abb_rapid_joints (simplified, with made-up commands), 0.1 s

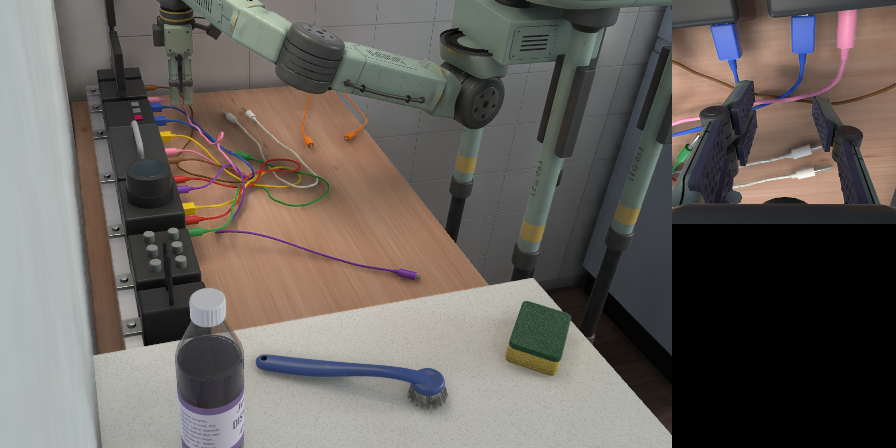R joints -15 108 84 81 -107 -98 -62, 732 -262 87, 1 0 -100, -10 -99 0, 47. Torso joints 577. Base. Camera 931 1130 714, -31 -77 -56, -94 33 7
MoveAbsJ [-14.9,107.9,84.2,80.5,-106.7,-98.1,-61.7], v10, fine, tool0;
g_MoveTo 47.4;
Set_torso [577.1];
Set_base [0.0,0.0,0.0];

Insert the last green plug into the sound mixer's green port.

MoveAbsJ [-23.2,106.4,80.4,91.1,-107.0,-98.8,-53.2], v500, fine, tool0;
Set_base [0.2,-0.1,0.0];
